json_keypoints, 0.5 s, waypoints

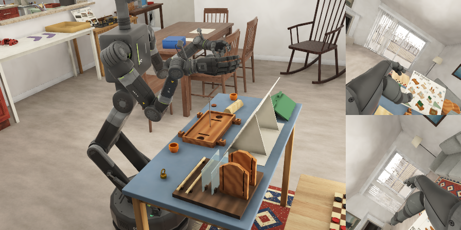R 540 -251 470, 79 60 9, 60 -80 8, 96, tips 15 -12 123, 21 106 124, 4 106 125, -13 107 122, -28 104 102. L 445 326 332, 31 -92 -25, -94 -26 -24, 61, tips 15 -9 125, 24 -85 126, 6 -86 125, -10 -40 66, -21 -39 59. Base. Camera 655 -1562 860, -25 86 -44, 97 24 -8
{"right": {"points": [445.4, -323.8, 458.9, 505.7, -205.2, 465.1, 575.2, -297.6, 474.2], "thumb": [14.9, -12.0, 123.1], "index": [21.1, 105.6, 124.2], "middle": [3.9, 106.3, 125.3], "ring": [-12.5, 106.7, 121.6], "little": [-28.1, 104.4, 102.2]}, "left": {"points": [407.6, 436.2, 362.0, 407.2, 315.8, 322.4, 483.5, 336.8, 341.7], "thumb": [15.3, -9.1, 124.5], "index": [23.7, -85.2, 125.6], "middle": [6.0, -86.0, 125.3], "ring": [-9.5, -40.4, 65.6], "little": [-21.5, -39.4, 59.4]}, "base": [0.0, 0.0, 0.000]}

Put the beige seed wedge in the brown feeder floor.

{"right": {"points": [445.6, -323.8, 458.8, 505.9, -205.2, 465.0, 575.4, -297.6, 474.2]}, "left": {"points": [462.7, 379.5, 313.6, 439.2, 300.1, 217.0, 520.7, 295.1, 238.2], "thumb": [15.3, -6.9, 124.5], "index": [23.7, -85.9, 125.5], "middle": [6.0, -86.8, 125.3], "ring": [-9.5, -40.4, 66.6], "little": [-21.3, -39.3, 59.6]}, "base": [0.1, -0.1, 0.000]}
